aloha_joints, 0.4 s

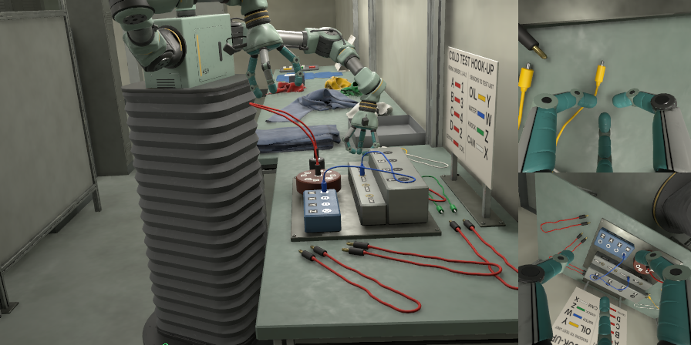R joints 128 55 -113 116 128 -99 -22, 475 -292 367, 26 -4 -97, -32 94 -13, 100, tips 0 -58 147, 50 29 147, -50 29 146. L joints 82 45 -113 83 126 -68 95, 491 265 43, -14 -26 -96, -67 -69 28, 25, tips 0 21 133, 18 -10 133, -18 -10 133. Torso joints 455. Base. Camera 1077 -1469 561, -47 83 -29, 88 47 -8
[1.429, 0.787, -1.978, 1.444, 2.194, -1.194, 1.654, 0.18, 0.000, 0.021, 0.133, 0.018, -0.010, 0.133, -0.018, -0.010, 0.133, 2.226, 0.953, -1.980, 2.025, 2.242, -1.726, -0.379, 0.70, 0.000, -0.058, 0.147, 0.050, 0.029, 0.147, -0.050, 0.029, 0.146, 0.455, 0.000, 0.000, 0.000]

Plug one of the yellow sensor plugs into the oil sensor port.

[1.315, 0.786, -1.892, 1.191, 2.624, -1.366, 1.583, 0.18, 0.000, 0.021, 0.133, 0.018, -0.010, 0.133, -0.018, -0.010, 0.133, 2.226, 0.952, -1.980, 2.025, 2.242, -1.727, -0.379, 0.71, 0.000, -0.058, 0.147, 0.050, 0.029, 0.147, -0.050, 0.029, 0.146, 0.455, 0.000, 0.000, 0.000]
